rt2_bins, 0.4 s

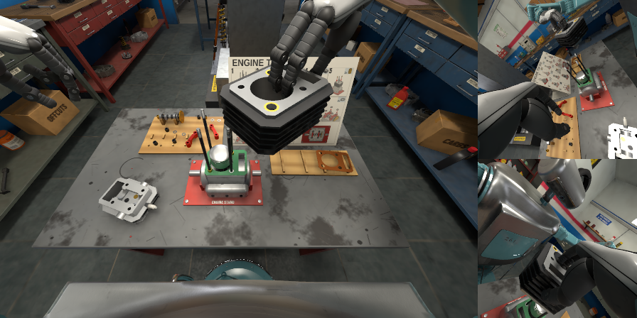R 412 -86 361, -19 26 -95, -57 76 32, 44, tips 15 15 125, 21 74 126, 4 75 126. L 432 315 327, 0 0 -100, -50 87 0, 11, tips 15 -28 125, 15 -65 126, 6 -43 74. Base. Head 0 55. Camera 182 0 494, 57 0 -82, 0 -100 0

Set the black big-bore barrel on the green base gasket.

0 134 157 130 128 128 71 177 128 128 128 128 128 128 128 128 128 128 128 128 128 128 128 227 128 128 128 128 128 128 128 128 128 128 128 128 128 128
